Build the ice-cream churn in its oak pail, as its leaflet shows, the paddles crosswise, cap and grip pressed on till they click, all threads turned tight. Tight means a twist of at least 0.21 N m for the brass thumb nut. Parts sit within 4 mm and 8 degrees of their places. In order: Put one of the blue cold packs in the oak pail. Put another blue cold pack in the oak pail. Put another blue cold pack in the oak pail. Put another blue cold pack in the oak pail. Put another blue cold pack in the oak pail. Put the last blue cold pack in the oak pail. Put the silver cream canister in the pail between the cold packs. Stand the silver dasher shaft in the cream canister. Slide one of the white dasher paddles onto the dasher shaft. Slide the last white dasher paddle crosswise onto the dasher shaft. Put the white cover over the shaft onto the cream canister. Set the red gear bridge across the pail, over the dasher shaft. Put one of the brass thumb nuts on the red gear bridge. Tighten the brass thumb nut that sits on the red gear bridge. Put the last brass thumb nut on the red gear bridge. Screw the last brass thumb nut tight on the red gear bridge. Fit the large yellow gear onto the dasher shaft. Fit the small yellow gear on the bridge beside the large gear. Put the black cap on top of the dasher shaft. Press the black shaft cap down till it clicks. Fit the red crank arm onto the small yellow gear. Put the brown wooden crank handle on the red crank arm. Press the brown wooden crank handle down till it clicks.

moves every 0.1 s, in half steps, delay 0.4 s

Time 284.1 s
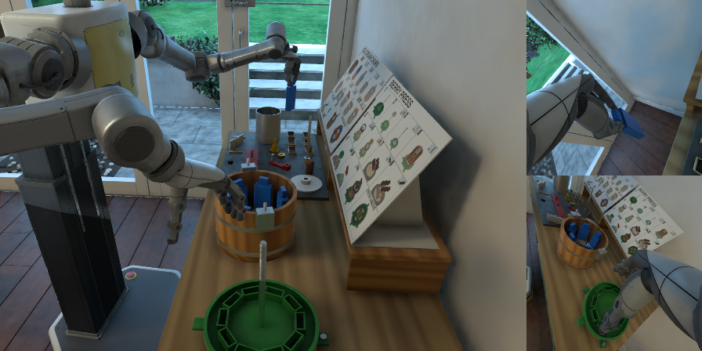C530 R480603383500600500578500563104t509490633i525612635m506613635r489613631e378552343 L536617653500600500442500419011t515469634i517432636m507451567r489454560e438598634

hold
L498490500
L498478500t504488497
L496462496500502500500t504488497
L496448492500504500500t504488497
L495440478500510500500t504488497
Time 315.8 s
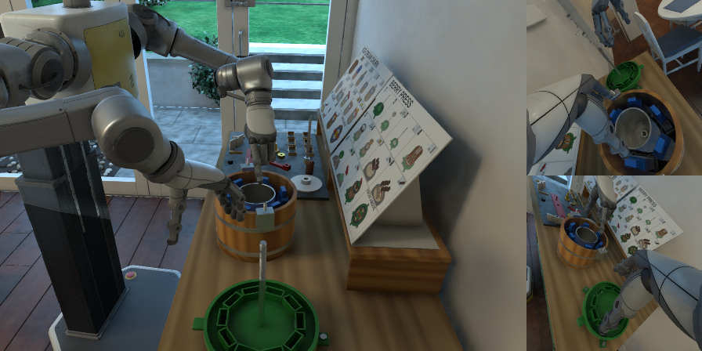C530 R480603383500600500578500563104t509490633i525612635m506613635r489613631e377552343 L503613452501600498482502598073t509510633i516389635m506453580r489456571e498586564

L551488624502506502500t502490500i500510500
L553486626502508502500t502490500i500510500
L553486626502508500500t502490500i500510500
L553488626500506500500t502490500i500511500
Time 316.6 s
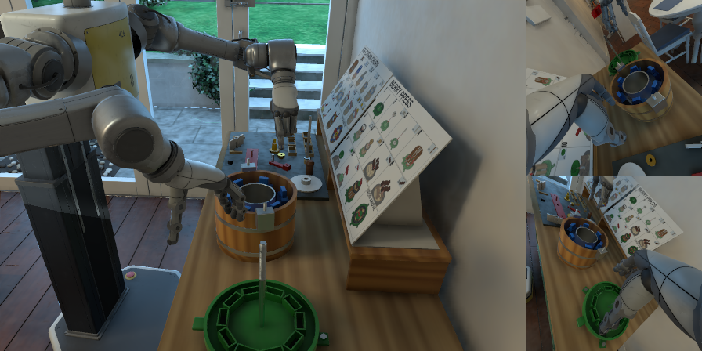C530 R480603383500600500578500563104t509490633i525612635m506613635r489613631e377552343 L519609491501600499489501599037t513486634i517413636m506453580r489456571e491576598

L553488626502508500500t499501500i500505499
L553486624502506500500t500495498i501512498m500500498r500500499
L549488620502506500500t500499500i500500501m500500501r500500501
L542492606502506500500t501497501i500500501m500500501
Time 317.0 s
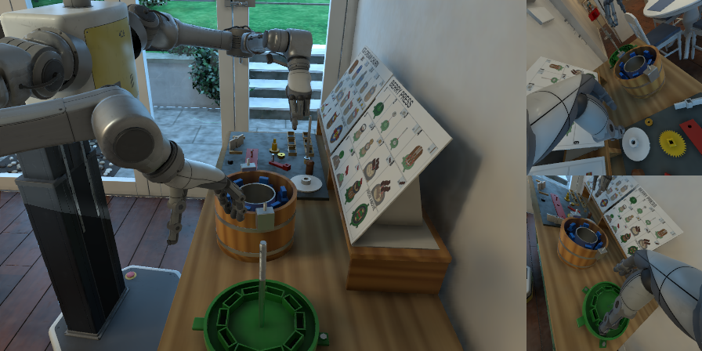C530 R480603383500600500578500563104t509490633i525612635m506613635r489613631e377553343 L531606517500600499494502600021t514476634i516425636m506453580r489456571e483569614

L535496583t500499501i499497501r500500501
L524508557504502500500t500498500i500504499
L511524528t500498500i499500500
L502526510502502500500
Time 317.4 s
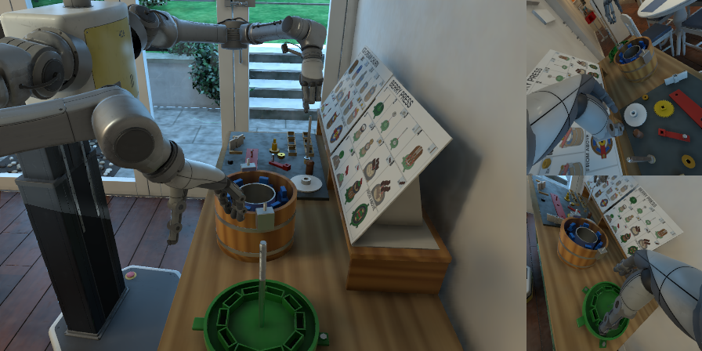C530 R480603383500600500578500563104t509490633i525612635m506613635r489613631e377553343 L540604540500600499498501600013t515472633i517433634m506453579r489456571e477564622

L498514502
hold
hold
hold
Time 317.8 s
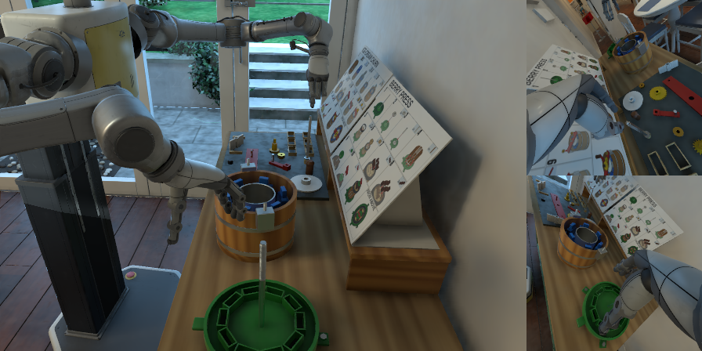C530 R480603383500600500578500563104t509490633i525612635m506613635r489613631e377553343 L547606556500600500501500600011t515470634i517432635m506453580r489456572e475564624

hold
hold
L498500500
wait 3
L498522500
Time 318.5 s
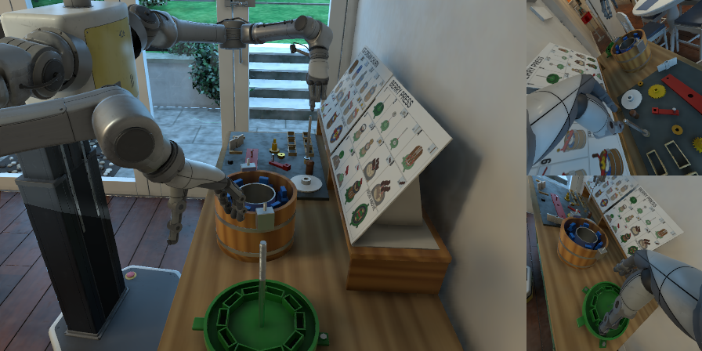C530 R480603383500600500578500563104t509490633i525612635m506613635r489613631e377552343 L547608556500600500502500600012t515469634i516430636m507453580r489456572e475565623

L498544500
L498550502
L498540502
L498534502500498500500e500512496
L498526500
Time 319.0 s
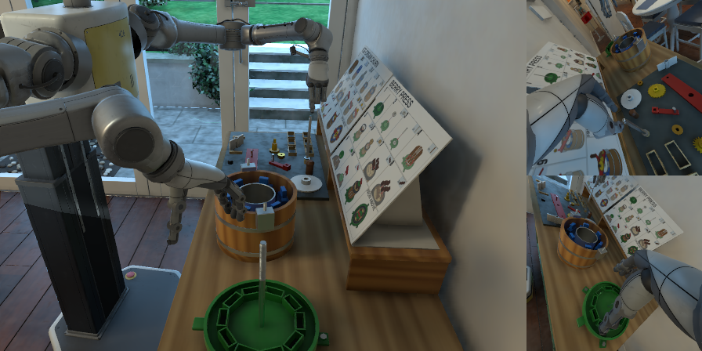C530 R480603383500600500578500563104t509490633i525612635m506613635r489613631e377552343 L547611556500600500502500600012t515469634i516430636m507453580r489456572e475566623

L498512500
hold
L498498502
Lt501496500i501504500
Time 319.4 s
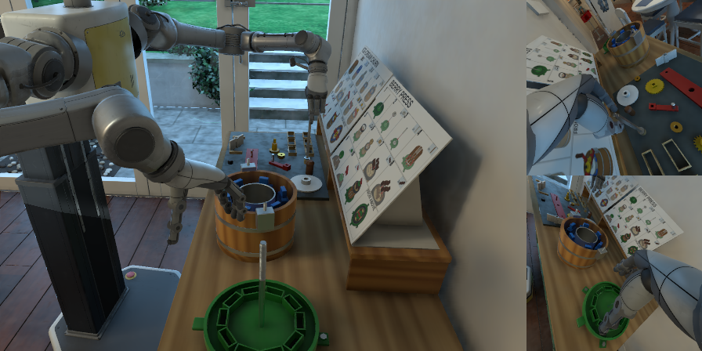C530 R480603383500600500578500563104t509490633i525612635m506613635r489613631e377552343 L547620556500600500501500600012t515469634i516430636m507453580r489456572e475570623

Lt501495500i501506500
Lt501495500
Lt501495500i500506500
Lt501495500i500506500
Lt501495500i501506500
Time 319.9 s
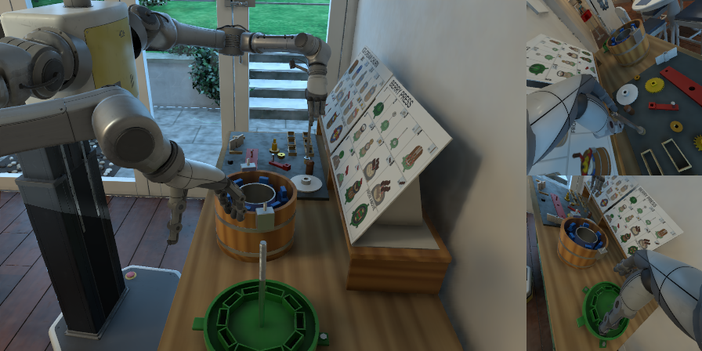C530 R480603383500600500578500563104t509490633i525612635m506613635r489613631e377552343 L547621556500600500501500600011t515469634i516430636m507453580r489456572e475571623

Lt501495500i501507500
Lt500495498i501506498r500500499
Lt501488496i502513495m500500497r500500497
Lt502480492i503519491
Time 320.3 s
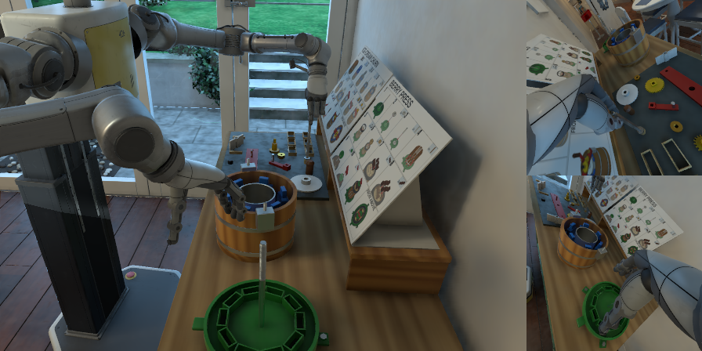C530 R480603383500600500578500563104t509490633i525612635m506613635r489613631e377552343 L547621556500600500501500600000t516462635i517438636m506453580r489456572e475571623

Lt502479492i503519491m500500496r500500497
Lt502479492i503520492m500500497r500500497
Lt502479492i504520492m500500497r500500497
Lt502480493m500500497r500500497
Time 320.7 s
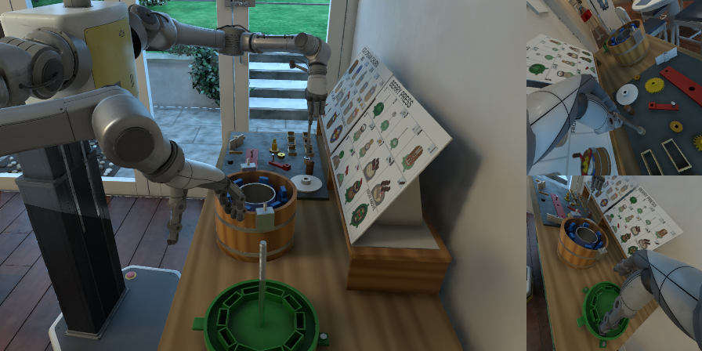C530 R480603383500600500578500563104t509490633i525612635m506613635r489613631e377552343 L547621556500600500501500600000t517461635i518441636m506453579r489456570e475571623

Lt502480492m500500497r500500497
L496492500t502479492m500500497r500499497
L496482498t502479492m500500497r500499497
L492470488t502480492m500500497r500499497
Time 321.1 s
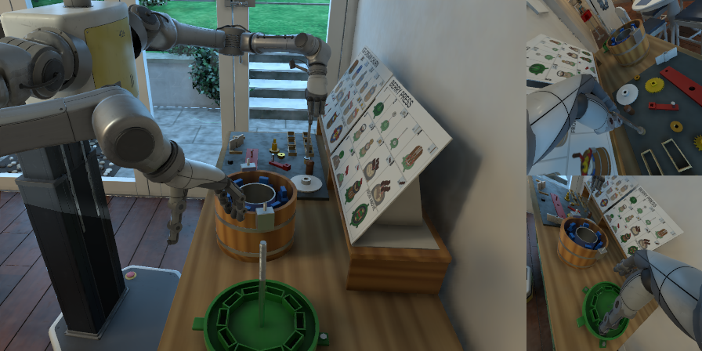C530 R480603383500600500578500563104t509490633i525612635m506613635r489613631e377552343 L547621556500600500501500600000t517460634i517441636m507453575r489456566e475571623

L487458473500498500500t502480492m500500497
L478446455t502480492m500499497r500499498
L470436437500496500500t502480492r500498499
L461430418500494500500t502480492
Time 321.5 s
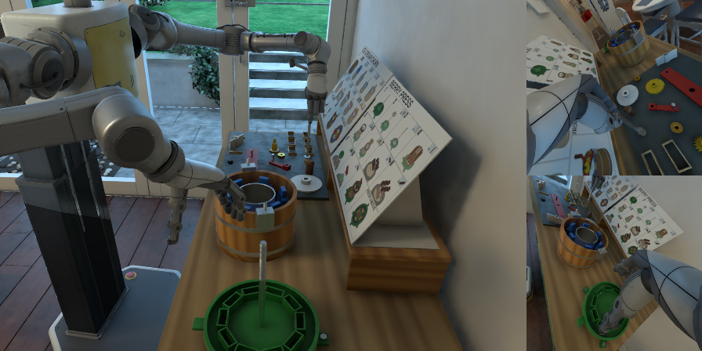C530 R480603383500600500578500563104t509490633i525612635m506613635r489613631e377552343 L547619555500600500501500600000t517460634i518441636m507453571r489455562e475570623

L456430400498494500500t502480492
L450432392498494500500t502480493e533480469
L448434388500494500500t502480493e537478463
L448434388500492500500t502480493
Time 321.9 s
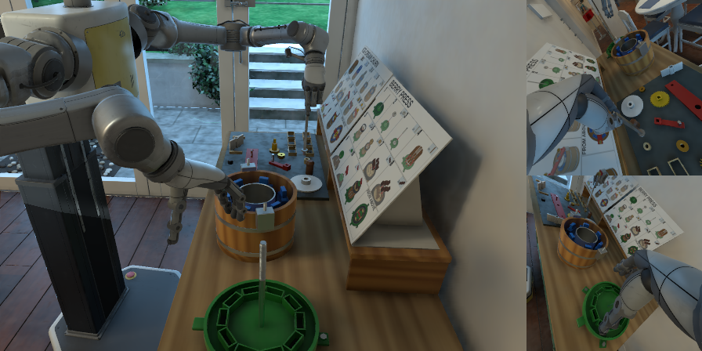C530 R480603383500600500578500563104t509490633i525612635m506613635r489613631e377552343 L542608544500600500498500600000t517460634i518441636m507452568r489454560e476567622

L450432388498492500500t502480492
L450432388498494500500t502480492
L448434388498494502500t502480492
L448434388498492502500t502480492
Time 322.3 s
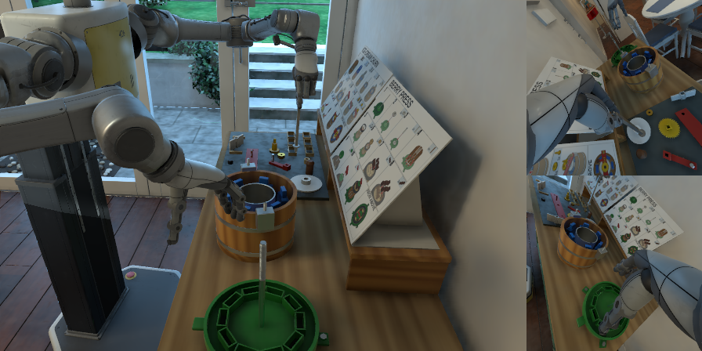C530 R480603383500600500578500563104t509490633i525612635m506613635r489613631e377552343 L533594522500600501494499600000t517460634i518441636m507452568r489453560e482562617

L448432390498492500500t502480492
L448438390498494500500t502480493
L446446388498494500500t502480493
L450466392498492500500t502480493
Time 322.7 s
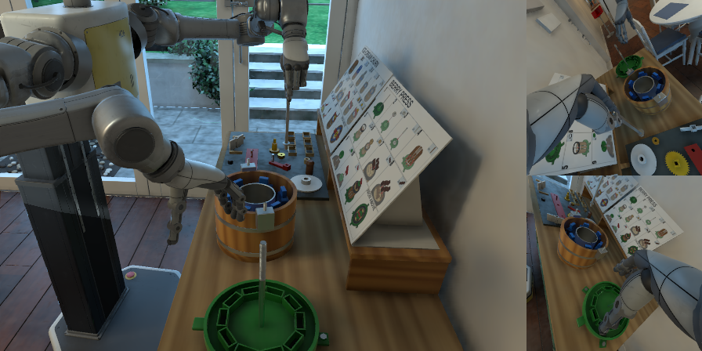C530 R480603383500600500578500563104t509490633i525612635m506613635r489613631e377552343 L523581498499600501488499599000t517460634i518441636m507452568r489453560e493557603

L452492398498492498500t502480492
L459526414498494500500t502480492
L467556431498496500500t502480492
L478588451t502480492
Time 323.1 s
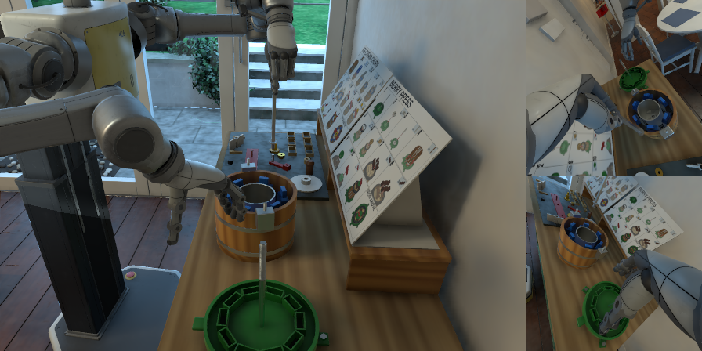C530 R480603383500600500578500563104t509490633i525612635m506613635r489613631e377552343 L512569474499600501483499599000t517460634i518441636m507452568r489453560e502550584

L485614471498498500500t502480492i504521491
L490626488t502480492
L496624498t502480492
L498610502t502480492
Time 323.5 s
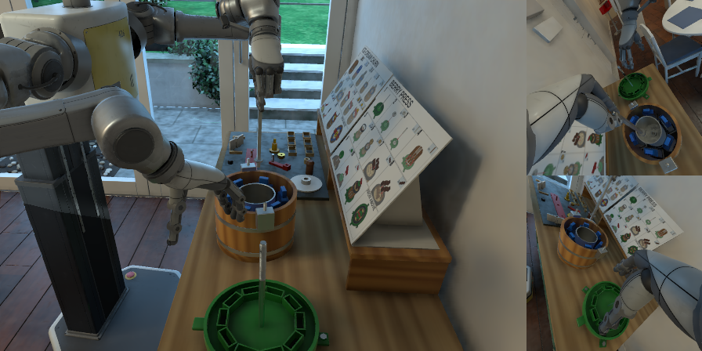C530 R480603383500600500578500563104t509490633i525612635m506613635r489613631e377552343 L504576456499600501479499598000t517460634i518441636m507452568r489453560e506551566

L498590504t502480492
L498564504t502480492
L498540504t502480493
L498520502t502480493
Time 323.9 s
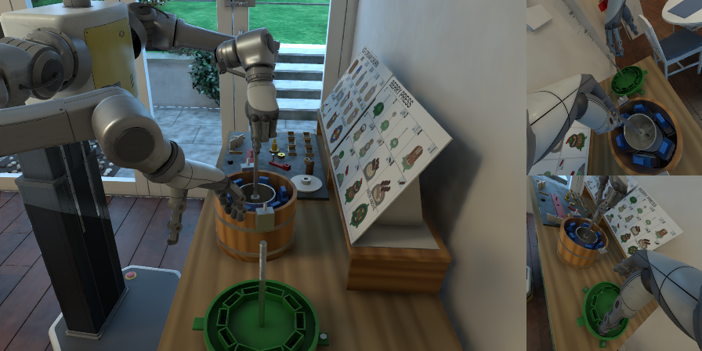C530 R480603383500600500578500563104t509490633i525612635m506613635r489613631e377552343 L503601452499600500479500598000t517460634i517441636m507452568r489453560e504568563

Lt502480493
Lt502480492
L498498504t502480492
Lt502480492
